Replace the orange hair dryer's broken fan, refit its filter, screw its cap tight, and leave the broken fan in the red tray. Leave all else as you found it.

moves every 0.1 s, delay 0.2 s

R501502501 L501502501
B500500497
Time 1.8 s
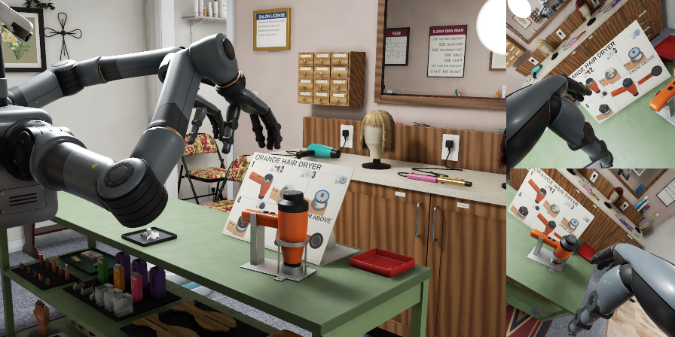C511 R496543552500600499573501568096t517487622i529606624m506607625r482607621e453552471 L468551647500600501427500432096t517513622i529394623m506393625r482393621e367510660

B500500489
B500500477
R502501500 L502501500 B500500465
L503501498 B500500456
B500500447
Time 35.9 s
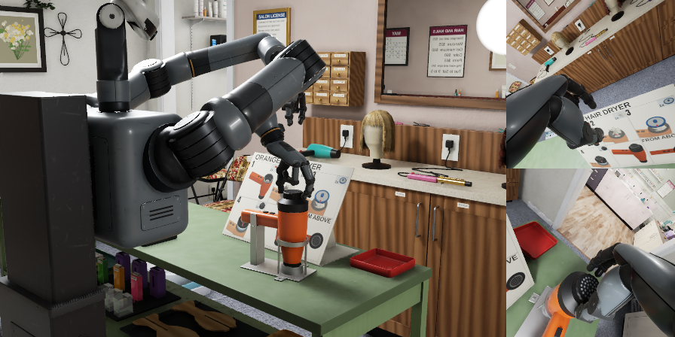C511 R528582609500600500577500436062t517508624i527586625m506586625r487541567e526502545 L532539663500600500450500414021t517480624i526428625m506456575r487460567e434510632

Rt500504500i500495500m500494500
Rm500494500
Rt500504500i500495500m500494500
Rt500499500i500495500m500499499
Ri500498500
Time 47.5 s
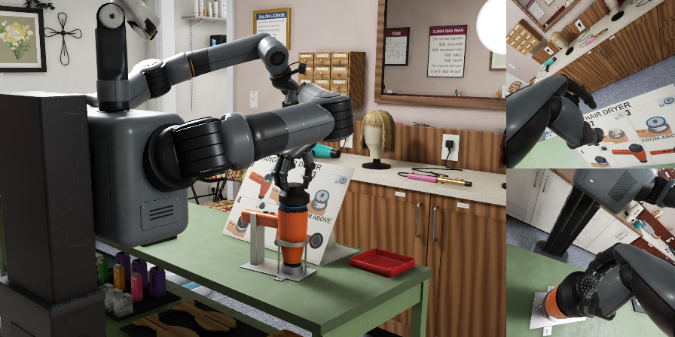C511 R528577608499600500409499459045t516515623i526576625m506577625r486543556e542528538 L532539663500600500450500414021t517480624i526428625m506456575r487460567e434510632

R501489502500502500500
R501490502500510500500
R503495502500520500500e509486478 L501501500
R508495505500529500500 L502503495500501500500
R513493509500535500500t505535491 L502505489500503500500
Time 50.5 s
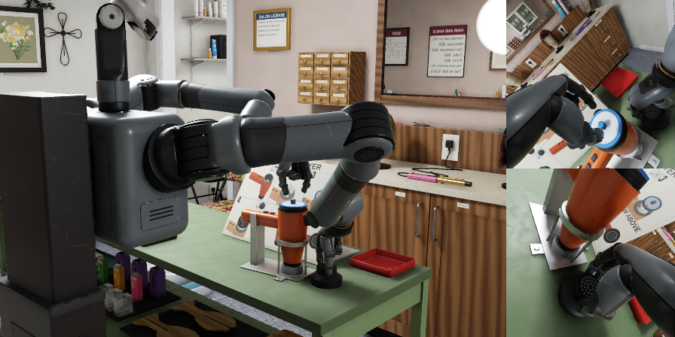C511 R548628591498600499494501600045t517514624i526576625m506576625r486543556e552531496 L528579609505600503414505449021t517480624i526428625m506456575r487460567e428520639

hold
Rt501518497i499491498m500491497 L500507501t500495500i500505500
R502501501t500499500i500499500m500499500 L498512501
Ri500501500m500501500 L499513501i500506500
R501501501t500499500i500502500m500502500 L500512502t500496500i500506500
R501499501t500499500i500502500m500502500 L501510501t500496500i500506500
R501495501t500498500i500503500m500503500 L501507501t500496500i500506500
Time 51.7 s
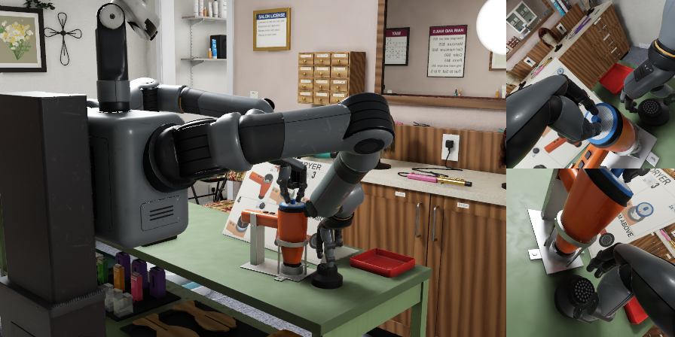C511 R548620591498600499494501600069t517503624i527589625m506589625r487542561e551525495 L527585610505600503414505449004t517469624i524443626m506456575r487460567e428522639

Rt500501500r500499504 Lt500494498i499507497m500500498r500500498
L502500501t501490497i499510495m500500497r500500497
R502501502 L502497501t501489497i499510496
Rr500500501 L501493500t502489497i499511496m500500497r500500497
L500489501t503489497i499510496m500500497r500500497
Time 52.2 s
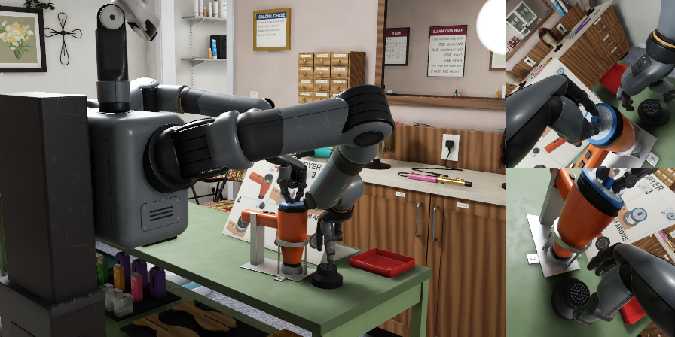C511 R548618591498600499494501600070t517503624i528590625m506590624r487540566e551523494 L527585609504600503414505449001t515468623i524445625m506456573r487460565e428522639

L498483504500499500500m500500497r500500497
L495478507500498500500m500500497r500500497
L487476515500497500500
L477476525500496500500t504489497m500500497r500500497
L470483532500496500500
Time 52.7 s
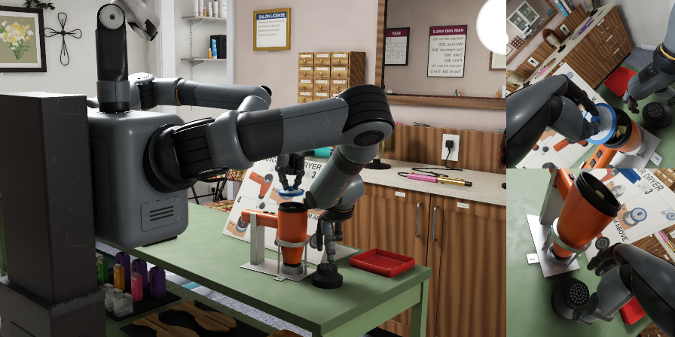C511 R548618591498600499494501600070t517503624i528590625m506590624r487540567e551523494 L524574613505600503415506447001t515468623i524445625m506456568r487460560e423518640

L466492535499496500500m500500497r500499498
L466503537499496501500e454495505
L467511537500497501500e455497502
L468520534500496501500m500499498r500499499e459500500
L469526532500496501500
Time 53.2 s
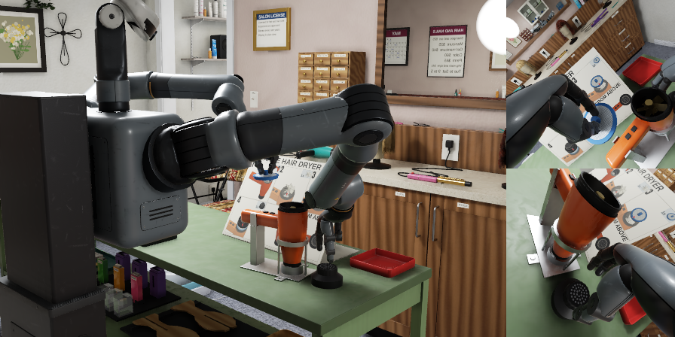C511 R548618591498600499494501600070t517503624i528590625m506590624r487540567e551523495 L506571631505600503420506441001t516468623i524445625m506456565r487459558e400516644

L472532530500496501500
L476537527500496500500
L480542523500496500500
L483545520500496500500
L486548516500496500500
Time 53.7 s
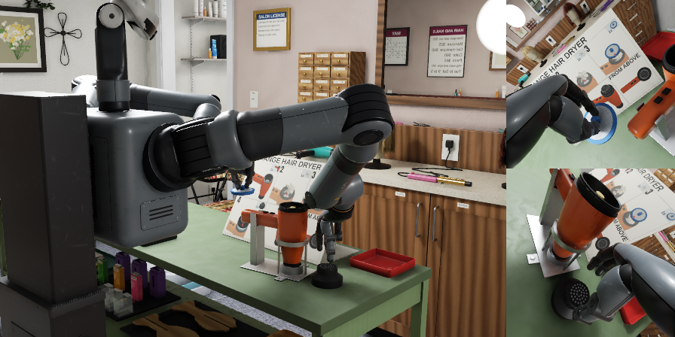C511 R548618591498600499494501600070t517503624i528590625m506590624r487540567e551523495 L491588646504600503424505435002t516468623i524445625m506455563r487458557e386522644

L489549513500496500500
L492549510500496500500
L494548508500496500500
L497544505501497500500
L498538503501497500500e506511502
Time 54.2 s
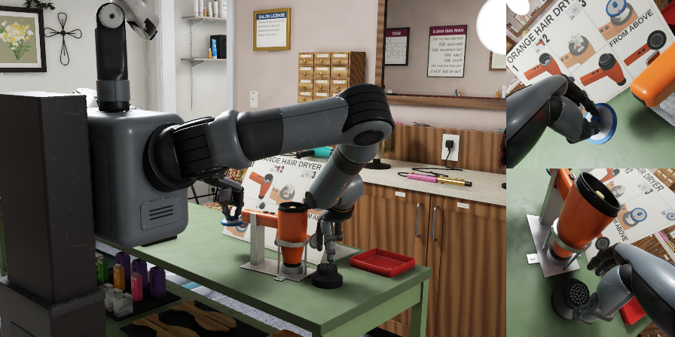C511 R548618591498600499494501600070t517503624i528590625m506590624r487540567e551523495 L485614652504600503429505430002t516468623i524445625m506455563r487458557e386532646

L500531502500498500500t505489497r500499499e504507501
L501524501500498500500
L500520500
R501501501 L501514501
L501511501
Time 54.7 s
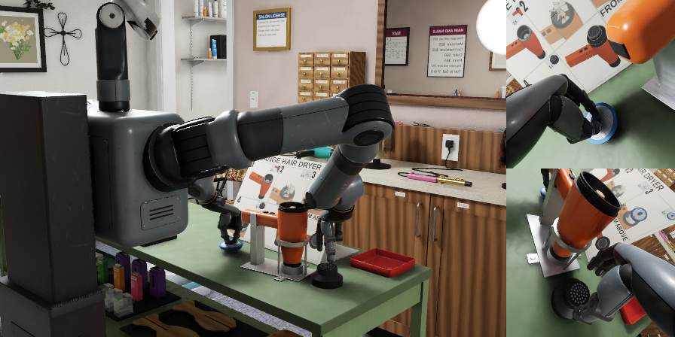C511 R548618591498600499494501600070t517503624i528590625m506590624r487540567e551523495 L484630653504600504432505427002t518468623i524444625m506455563r486457556e391539647

L501508501
L501505501t501492498i499507497
Lt501494499i499507498m500500501r500501501
Lt501493498i499508497
Lt502492498i499509497r500500501
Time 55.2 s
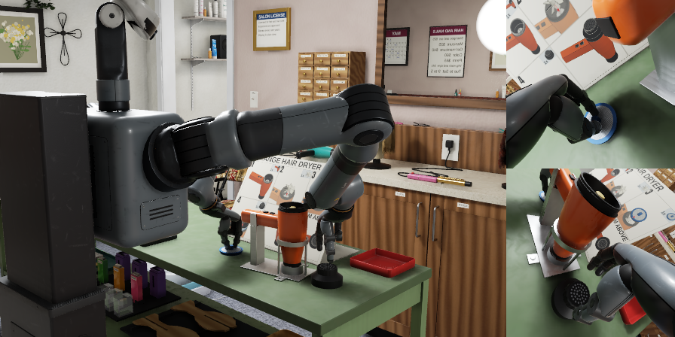C511 R548617591498600499494501600070t517503624i528590625m506590624r487540567e551523495 L484632653504600504432506427002t518468623i524444625m506455564r486458557e392541647

Lt502490497i499510496
Rt500498500i500502500m500495499 Lm500500499
Rt500493500i501507500m500475491 Lr500500499
Rt500488500i501512500m500461473
Rt500487498m500462459
Rt500490498i501508499m500478465
Rm500492481
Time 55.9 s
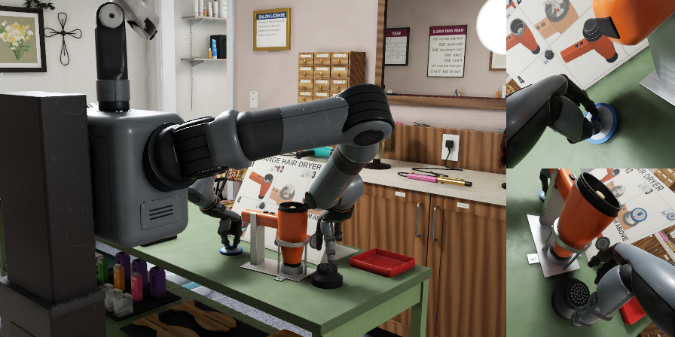C511 R548618591498600499494501600068t517491623i529603625m506547591r487540567e551523495 L484632653504600504432506427002t518468623i524444625m506455563r486457556e392541647

Rm500497493
Rm500500495
R502501501t500503501i500497501m500500495 Lt501493498i499508497
R502495501500502500500t500508502i499492501m500501497 Lt501498499i500503499
R501487501501504500500t500511502i499489501 L501502502t500501500i500499500
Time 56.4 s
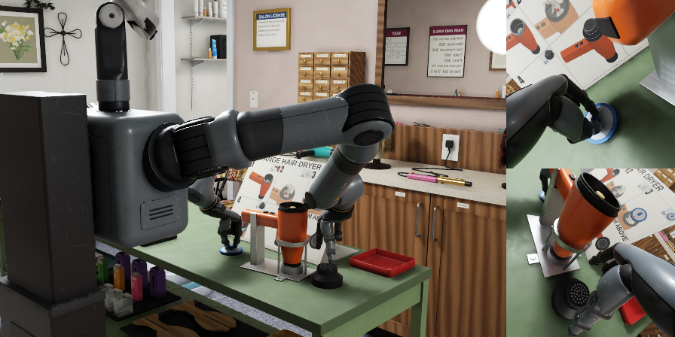C511 R548617591498600499495501600068t517488622i529602625m506544575r487540567e551523494 L484632653504600504432505427002t517468623i524444625m506455563r486457556e392541647

R500477502501505500500t500510501i499490500 Lt500501500i500498500
R499467503501507500500t500511500 L500501501t500502500i500498500
R497459504502509500500t500510500i500495499 L500499501t500502500i500498500
R494453507503511500500t500511500i499492499 L501495501t500506500i501493500m500500502r500501502
R490452510503511500500t500511500i499491500 L501489501t500511500i501487500m500501506r500501505
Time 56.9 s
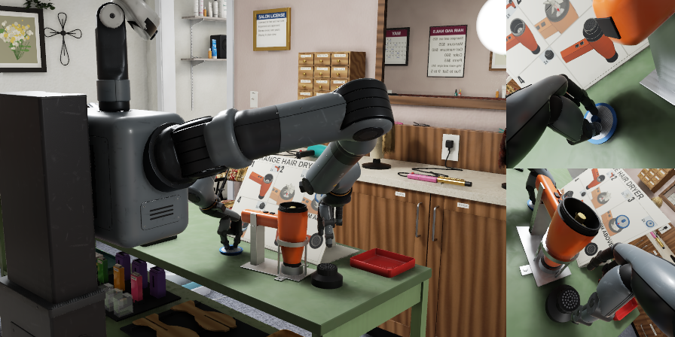C511 R547599592499600503508497600044t517505624i527588625m506544575r487540567e548519487 L484631653504600504432505427006t517471623i525441625m506455563r486457556e392540647

R486455514502511499500t500510500i499490500 L500485502500499500500t500509500i501488500m500500506r500503506
R481461519502511499500t500509500i499488500e495485502 L493482505500493500500t500504500m500500506r500502506
R476468524502510500500t500508500i499488500 L484480509500487500500m500500505r500501505
R474482526502509500500t500507500i500494500 L471481515500481500500m500501505r500500504
R474498524502508499500t500508500i500494500 L460484520500476500500
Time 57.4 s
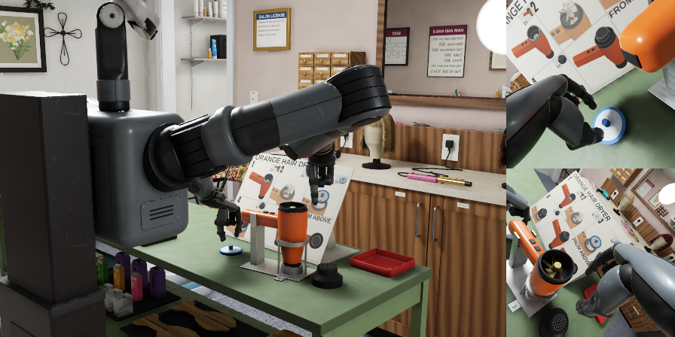C511 R537577602501600507529493596022t517519624i526571625m506544575r487540567e547513488 L479621655504600505443506418021t517479623i526428625m506456572r487460564e387535646

R481510518502507499500t500500499i500495499 L455489522501474500500
R489517512501505500500t500504499i499490498m500500498r500500498 L453493522501474500500m500500501
R496517506501504500500t500503500i500499500m500499500r500499500 L452496523501474500500
R499513502t500503500i500499500m500499500r500499500 L453498523501474500500r500500501
R500507501t500506499i500496499m500500499r500500499 L452500523501474501500
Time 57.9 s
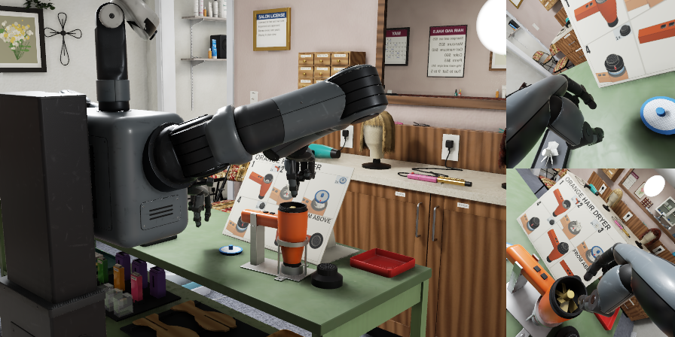C511 R529582608503600509538490592012t517524623i525562624m506544574r487540566e549515500 L456615666502600508483508402021t517479623i526428625m506456575r487460566e373530641

Rt500499500i500501500m500501500r500501500 L451502523500474501500
Rt499501500 L452505523500474501500
Rt500499501m500500501r500500501 L454507523501475501500
L460509521501478501500
Ri500501500 L465511517501480501500e492494494
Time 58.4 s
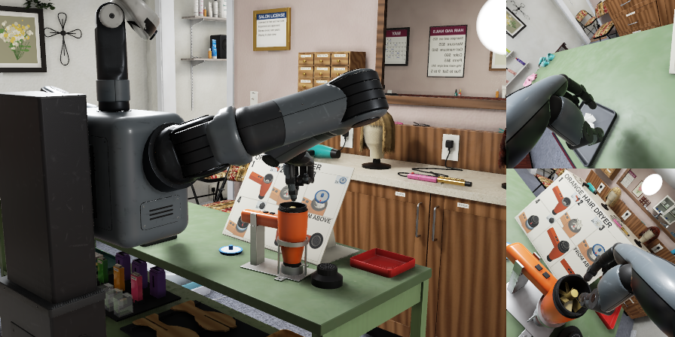C511 R529583608504599509539490592011t517527623i525565625m506544575r487541566e549516500 L430616678498600509531509405021t517479623i526428625m506456575r487460567e364528637

L473512514501484501500
L481513511500488501500
L489513506500491501500
L496511503500494501500
L500507502
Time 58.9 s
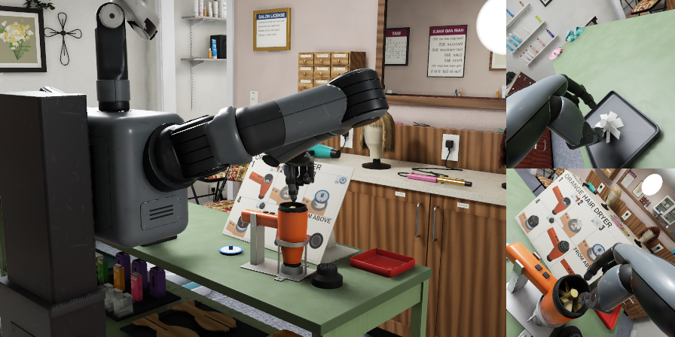C511 R529583608504599509539490592011t517527624i525565625m506544575r487540567e549516500 L416622685494599509557510418021t517479623i526428625m506456575r487460567e364529637

hold
hold
R498509501e499497497
R496516501
R497517501
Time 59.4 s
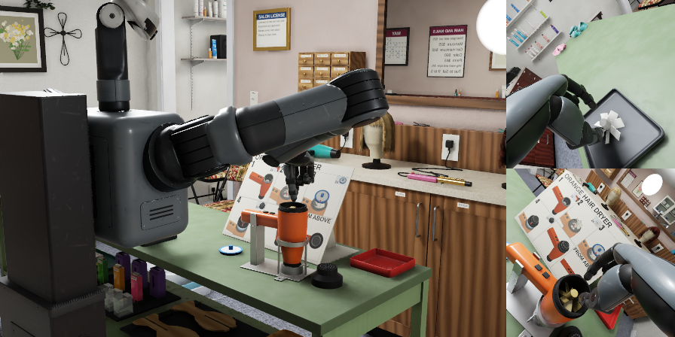C511 R528585608504599509539490592011t517527624i525565625m506544575r487540567e549516501 L416623685494599508558510419021t517479623i526428625m506456575r487460567e365530638

R500516501
R501513501
R501509501
hold
R500503501
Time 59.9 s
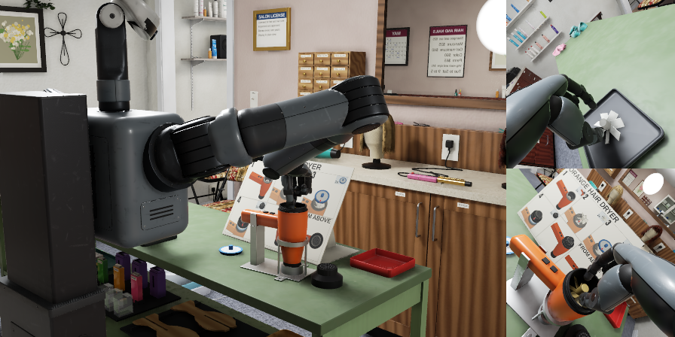C511 R528591608504599509539490592011t517527624i525565625m506544575r487540567e550519503 L416623685494599508558510419021t517479623i526428625m506456575r487460567e365530638

hold
R501502501
Rt500504500i500498501 L501503501t500498500i500503500
R501502501500501500500t500506500i500496501 L502507502t499496500i499505500
R501503500t500506500i500495500 L502512502i499505500
Rt500505500i500493500 L502514502t500497501i500506500
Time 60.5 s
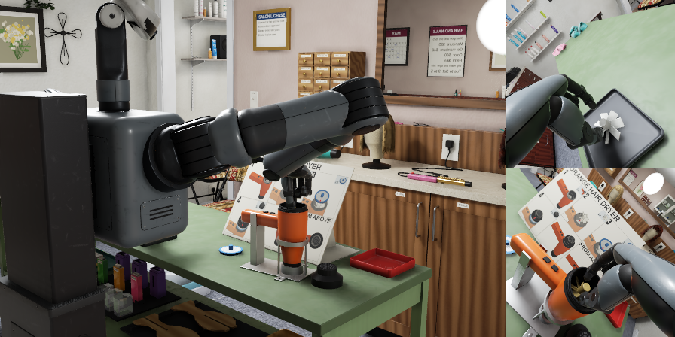C511 R528591608504599510539490591006t517531624i525563626m506544575r487540567e550519503 L416624685494599508558511419016t517477623i525431625m506456575r487460567e365531638

R501502501t500505500i500493500 L502514501t500497501i499506500
Rt500502499i500497499 L501510501t500496500i499506500
Rt501506498i500494497m500500499r500500499 L501507501t500495500i499506500
Rt501511496i499491495m500500497r500500497 Lt500494500i499506500
Ri499490496 Lt500495500i499506500
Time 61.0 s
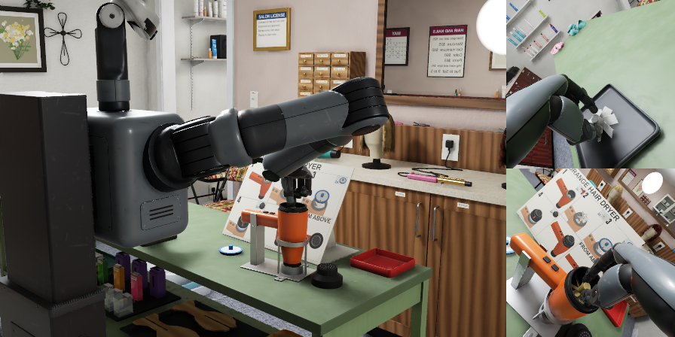C511 R528592608504599509539490591002t517533624i525559625m506544574r487540566e550520503 L416629685494599508558510419007t517471624i525440625m506456575r487460567e367533640

R501499501t502511497m500500497r500500497 Lt500499500i500504500
R501495501i499490497m500500497r500500497 L500502501t501496499i500505498m500500499r500500499
R501490501t503509498i499491498m500500497r500500497 Lt501491497i499509496m500500497r500500497
R501486501t503505499i500494499m500500497r500500497 Lt502488496i499510495
R501482501i500495498m500500497 L501499501m500500497r500500497
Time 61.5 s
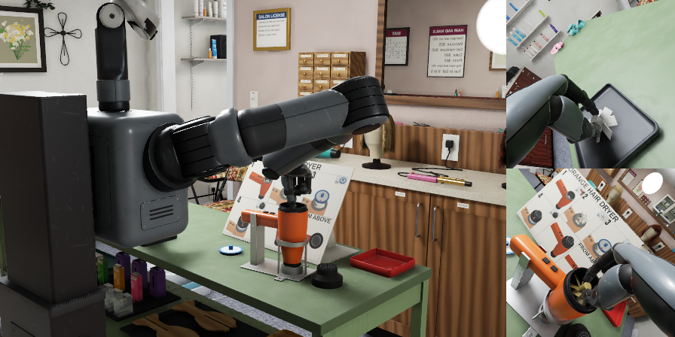C511 R528588608504599509539490591001t516534623i525560625m506544569r487540561e550518502 L416629685494599508558510419003t516469624i524443625m506456573r487460565e367533640

R502479501t502505499r500501498e494482489 L501495501t503488497i499511496m500500497r500500497
R511480503500501500500r500501499 L501489501m500500497r500500497
R523484506500503500500r500501500 L502485501m500500497r500500497
R537494508500505500500 L505479499500504500500
R546503509500506500500 L511474495500509500500m500500497r500500497
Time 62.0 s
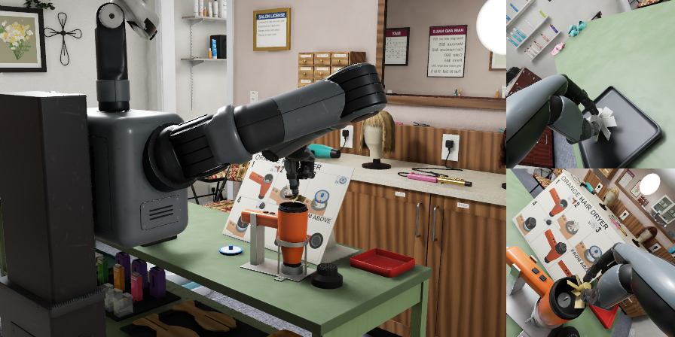C511 R532578609504599510541490591002t517533624i525560625m506544567r487541559e548513499 L416624685494599508558511419003t516469623i524443625m506456569r487460561e366531639

R549511510500506500500 L521470488500513500500
R549515510500505500500t501507498 L529469482500515500500
R548519510500505500500t501508498i499493498e501504503 L535472478500516500500m500500497r500499499
R547522510500506500500t501509498i499492498m500501498r500501499e501504505 L538475476499516500500
R545524510500506499500t502509497i499491497r500501498e502508507 L540478476499517500500
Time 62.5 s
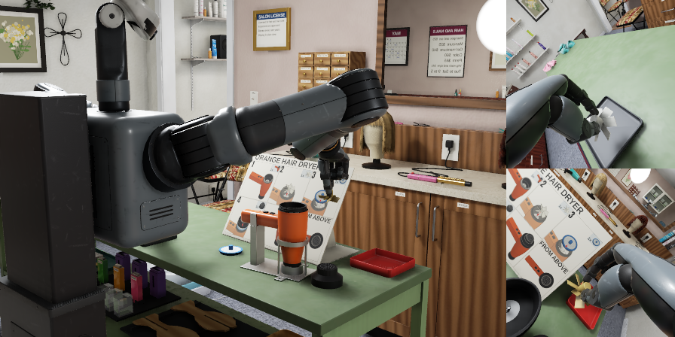C511 R558583613505600509550490586002t516533624i525560625m506544567r487542560e549516503 L428608677496599510536511408003t516469623i524443625m506456566r487460558e362525635

R544527509500506499500t503510497i499490497m500501498e503511507 L540480475500517500500m500499499r500499499
R542531508501506500500i499489496m500500498r500500498e503513509 L541482474500517500500
R540533508501506500500 L542482474499517500500
R536536508500506500500 L542483474499516500500r500499499
R531538508500506499500 L542484474500516500500e516491505
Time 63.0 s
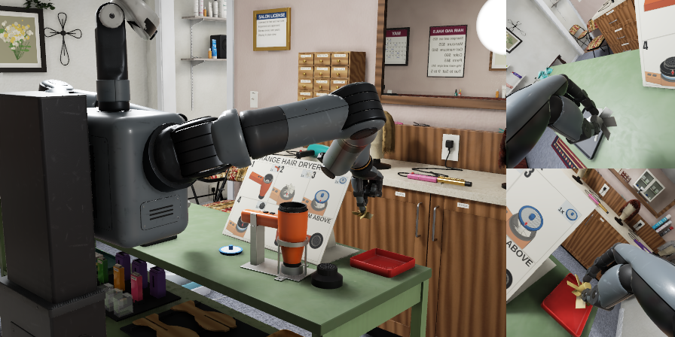C511 R581598617506600508560490580002t516534623i525559625m506545564r486542557e551524512 L450596662499599511505511401003t516469623i524443625m506455563r487458557e368523638

R524538506500505499500 L542486473500517500500e519491505
R518535504501504500500 L543486472499517500500
R512530503501504500500 L543487472499517500500
R507526503 L543487473500517499500
R504519503500502499500t502509497i499491497 L543488473500517499500
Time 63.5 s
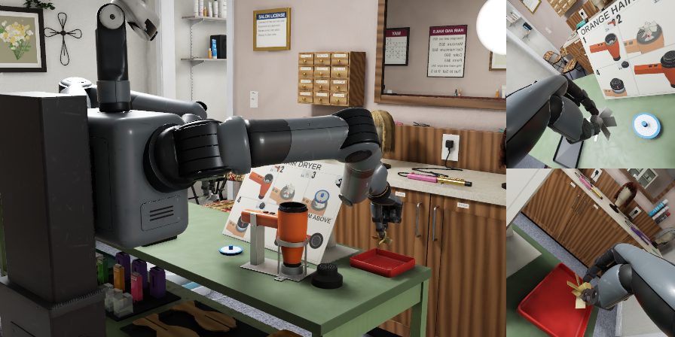C511 R592615619506600508567490574002t516534623i525559625m506545563r486542557e550537520 L472587647502599510474510404003t516469623i524443625m506455563r486458556e382522643

R502513502t502506498i499494498 L543489473499517500500
R501508501500501500500t502505499i499495499m500500502r500500501 L543490472499517500500
Rm500500503r500500502 L543491472500517499500
L544491472500517499500
Rm500499502r500499502 L544492472500517499500
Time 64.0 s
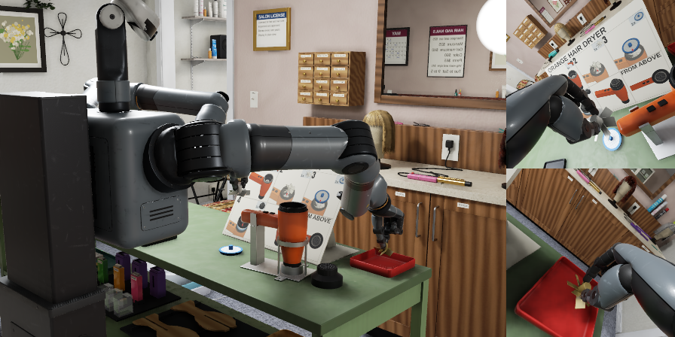C511 R593621620507599508568490572003t517533624i525560625m506545566r487542558e550541521 L498580629506599509442511419003t516469623i524443625m506455563r486458556e400522645

L543494473499516499500
L541496474499516500500
L538498476500515500500t504489497
L533501480500512499500
L527504484500510499500
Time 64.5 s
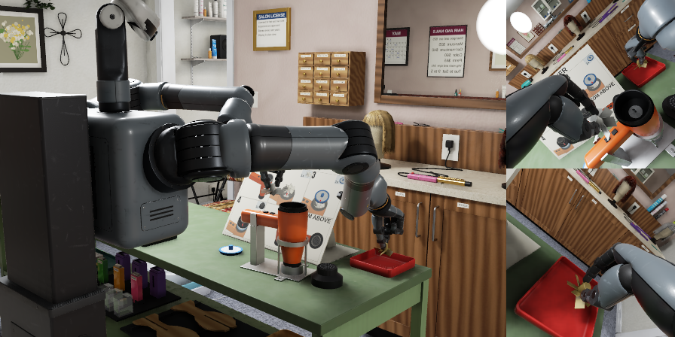C511 R593621620507599508568490572002t517533624i525560625m506544567r487541559e550541521 L517577616507600507422510438003t516469623i524443625m506455563r486458556e418523643

L520506489500508499500
L513507494499505499500
L507508497499503499500
L503506500500502500500
L501503501500501500500
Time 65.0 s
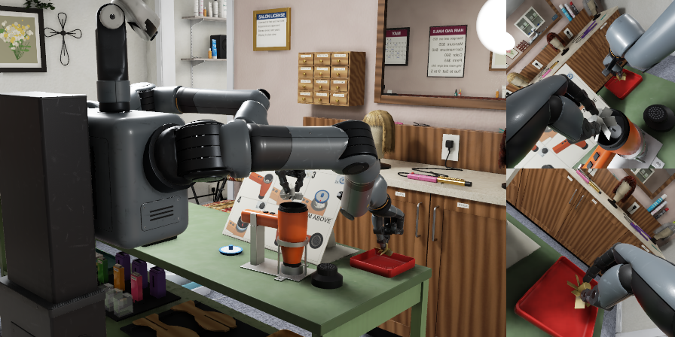C511 R593621620507599508568490572002t517533624i525560625m506544567r487541559e550541521 L527579609509599505415510449003t516469623i524443625m506455563r486458556e426526641

hold
hold
R502512502e500496496 L502506501501500500500
R502521502 L502511501502500500500
R502522502 L502514501
R502518502 L501515502
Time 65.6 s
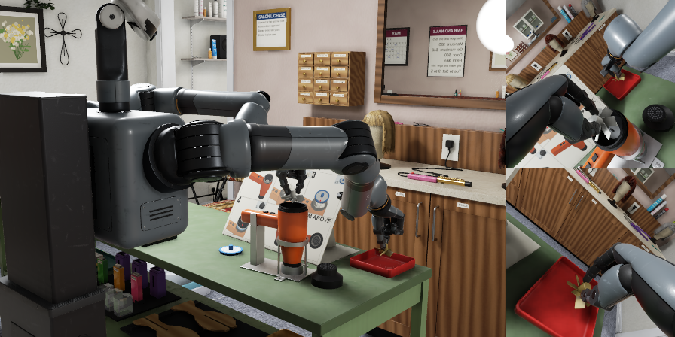C511 R593625620507599508568490572002t517533624i525560625m506544567r487541559e549543523 L527581609509599507414511449003t516469623i524443625m506455563r486458556e426527641

R502512502 L501513501
R501509502 L501511501
R502505502 L501510501
L501510501
R501503501 L501510501
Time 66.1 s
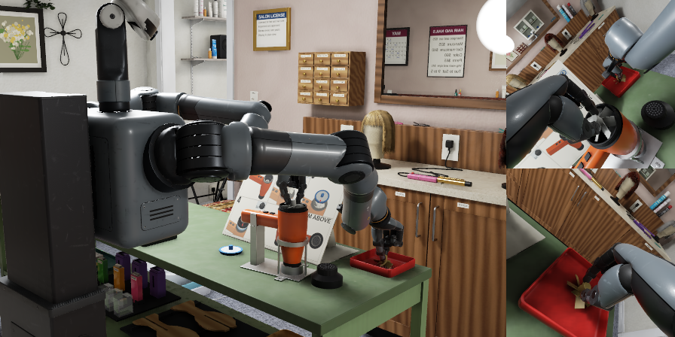C511 R593630620507599508568490573002t517533624i525560625m506544567r487541559e549547524 L527587610509599507415511449003t516469623i524443625m506455563r486458556e427529641

R501503501 L501510501
L501509501
L501508501
hold
hold
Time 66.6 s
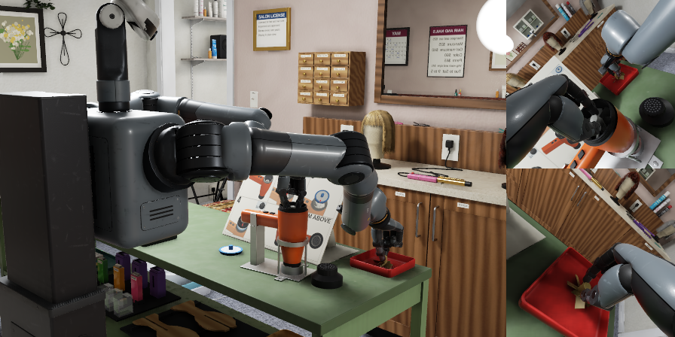C511 R593630620507599508568489572002t517533624i525560625m506544567r487541559e549547524 L527591610509599507415511449003t516469623i524443625m506455563r486458556e428531641

hold
hold
R502503502
R503503502
hold
hold
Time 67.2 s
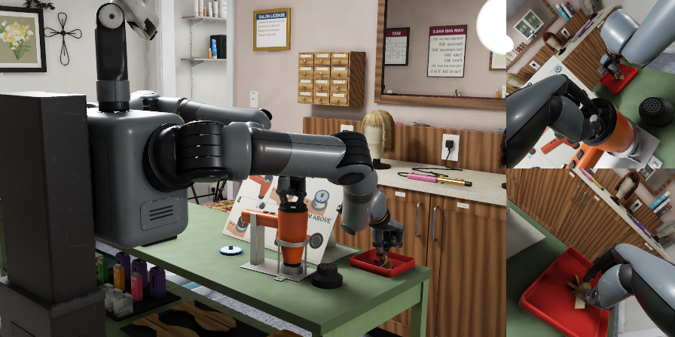C511 R593630620507599508568489572002t517533624i525560625m506544567r487541559e549547524 L527591609509599507415512449003t516469623i524443625m506455563r486458556e428531641

hold
Rt501503499i500497499 L501503501t502494499i499506498
Rt501500500i500499500 L501502501t501500500i500501500
Rt500499500i500501500 Lt500501500i500499500
R502502502t500498500i500502500 L501502502t500502500i500498500
R501499502t500498500i500502500 L501499502t500502500i500498500
R501496502t500497500i500503500 L501495501t500503500i500497500
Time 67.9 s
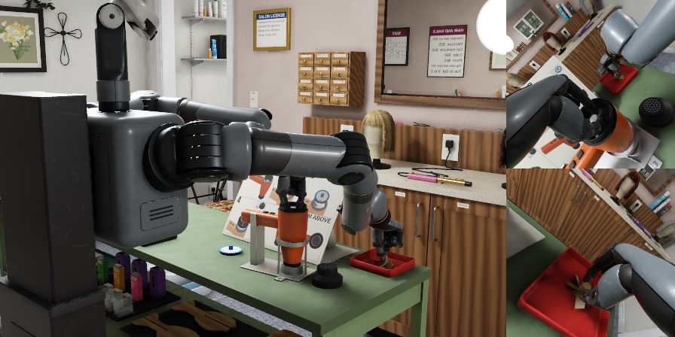C511 R593630620507599508568489573004t517532624i525561626m506544567r487541559e549547524 L527591609509599507415511449005t516470624i525442625m506455563r486458556e428531641

R502490502t500492500i501508500m500500503r500499503 L501489500t501505500i501493500m500501504r500501504
R502485500500499500500t500488500i501512500m500500505r500499505 L500484501t501503500m500500506r500502506
R500481492499495501500m500500506r500499505 L497479505500499500500t501500500m500500506r500503507
R499479482499490501500m500500505r500500504 L491477511500497500500t500499500m500500506r500501506
R495479470499486501500i500501499e507463459 L481482521499496501500m500500505r500500504
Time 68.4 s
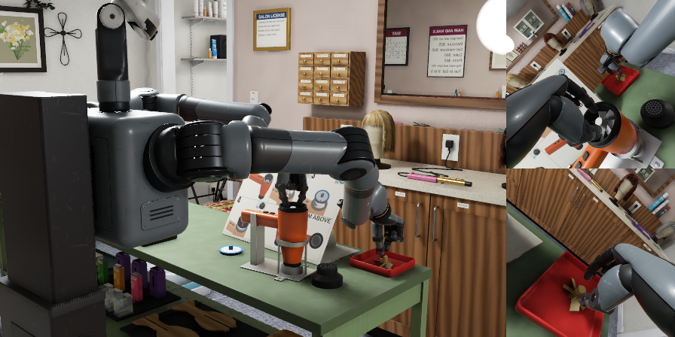C511 R593624619507599508567490574019t517522624i526571626m506544571r487540563e550541521 L527585610509599507415511449013t517475624i525434625m506456568r487459561e426527641

R489482460498484501500i500500499 L471491530499496501500m500501504r500499503
R480486457497483501500r500500501 L465502536499496501500m500500503
R472490458497482502500 L464511537499496501500r500500501
R464494464497481502500 L465519536499495501500
R458497471497481501500 L468524535499495501500e459498501
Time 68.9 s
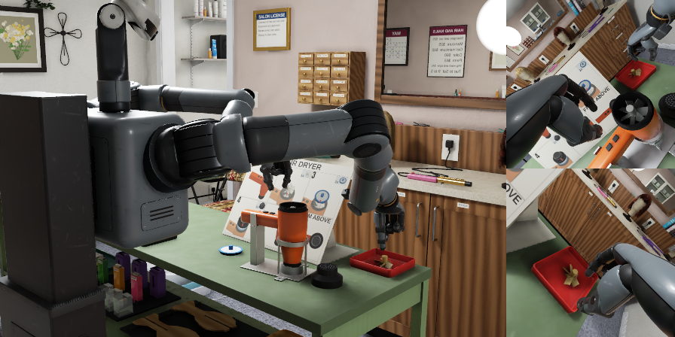C511 R586613600504600506544492589024t517518624i526574625m506544574r487540566e551526499 L513579624508599507419510443012t517474624i525434625m506456574r487459566e407525645

R454502481497482501500 L470529533499495501500
R452505490496483501500 L471532531499495501500
R454509498496484501500e496488494 L473537529499496501500
R460511504497486501500e498491501 L476540527499496501500
R469513507498489501500 L480544523499495501500
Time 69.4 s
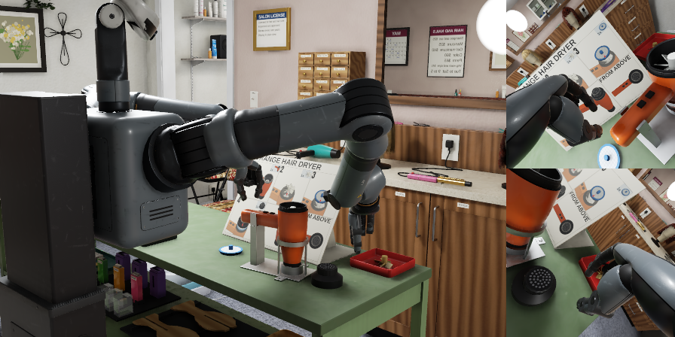C511 R559612588501600502510498599024t517518624i526574625m506544574r487540567e549519490 L494595643506600506424508435013t517474624i525434625m506456575r487460567e389528646

R478514507499491501500 L483545519499495501500
R487513505499494501500 L488543514500496501500
R495511503499496500500 L492539510500496500500
L496534506499497500500
L498528504
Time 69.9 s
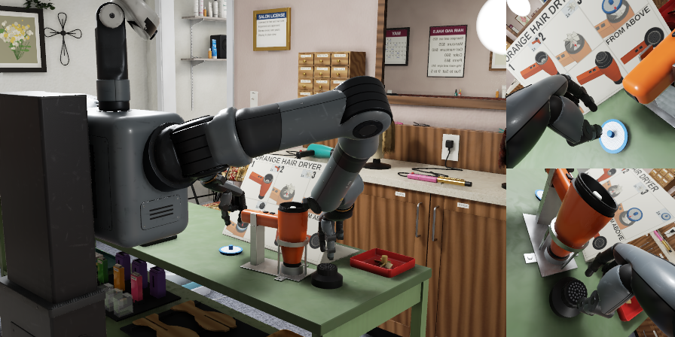C511 R548617591500600500496500600024t517518624i526574625m506544574r487540567e550520496 L485616651504600505429506430013t517474624i525434625m506456575r487460567e386537646

L500520502500498500500
L500514501
R501502501
L501504501
hold
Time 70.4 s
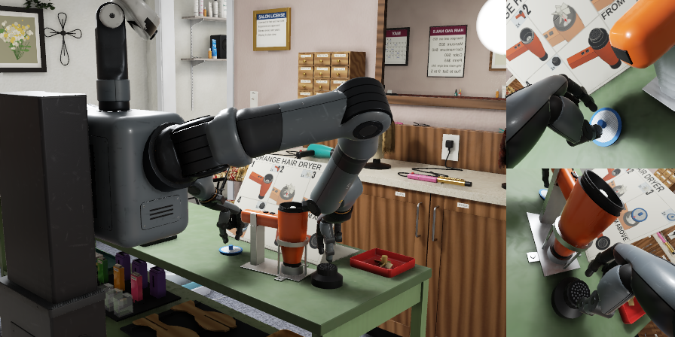C511 R548618591500600500495500600024t517518624i526574625m506544574r487540567e550520496 L484627652504600504432506427013t517474624i525434625m506456575r487460567e388541646

hold
hold
hold
R501501500
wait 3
Ri500502501m500500501
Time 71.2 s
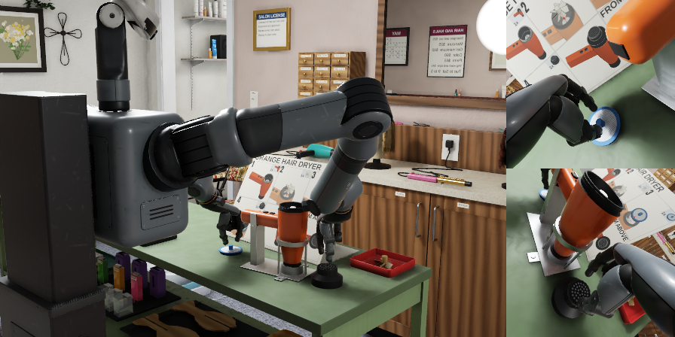C511 R548618590500600500495500600024t517518624i526574625m506544575r487540567e550520496 L484627652504600504432506427013t517474624i525434625m506456575r487460567e388541646

Rt500493501i501510502m500501512
Rt500482501i502517502m500510532
Rt500474499i502525499m500539546
Rt500476497i502522496m500560536
Rm500545519
Rm500527501
Rm500512499
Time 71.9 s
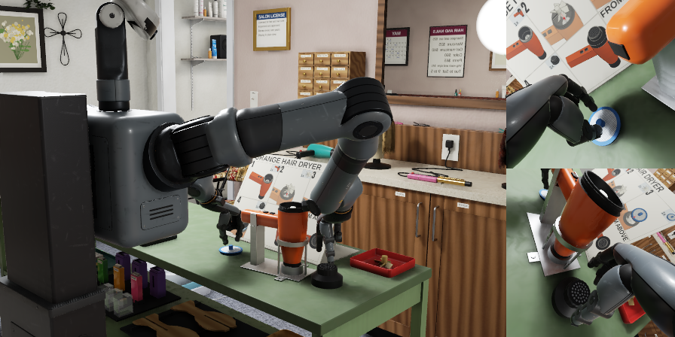C511 R548618590500600500495500600093t517490623i529602625m506595626r487540567e550520496 L484627652504600504432506427013t517474624i525434625m506456575r487460567e388541646

hold
Rm500504500
hold
hold
R501503501t500502501i500501500m500498500 L500506501
R501505501t500507502i499495500m500492500 L500511501
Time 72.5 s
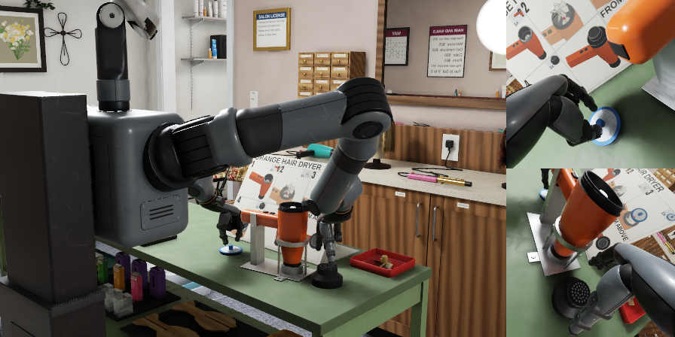C511 R548618590500600500495500600096t517487622i529602625m506607625r487540567e550520496 L484627652504600504432506427013t517474624i525434625m506456575r487460567e388541646

R501505501t500511502i499490500m500488500 L500511501
R501505501t500513501i499490500m500488500 L501509501
Ri500498499m500495500
Ri500498500m500495500
hold
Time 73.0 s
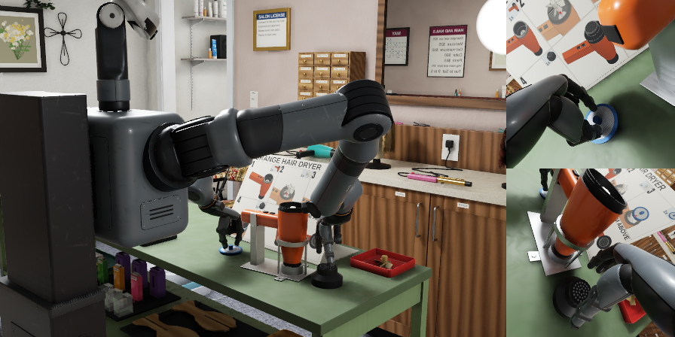C511 R547620590500600500495500600078t516498624i528592625m506594625r487540567e550522496 L484631652504600504432506427013t517474624i525434625m506456575r487460567e389543646

Rt500494499m500498500
Rt500499500i500496500m500496500r500500499
Ri500501500m500499500r500500501
Rt500506500i500499500m500498500r500500499 L500502502
Rt500509500i500499500m500497500r500500497 L500503502
Rt500510500i500497500m500496500r500500497
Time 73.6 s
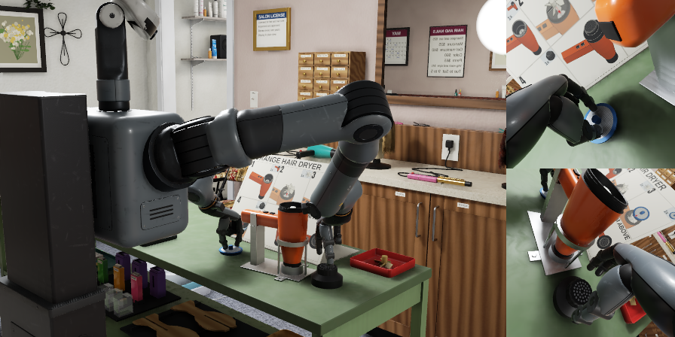C511 R547620590500600500495500600071t517503624i528590625m506589625r487540567e550522496 L484631653504600504432506427013t517474624i525434625m506456575r487460567e389543646

Rt500497499i500501500m500502500r500500501
Rt500494499
hold
Lt500495500i499506500
L501502501
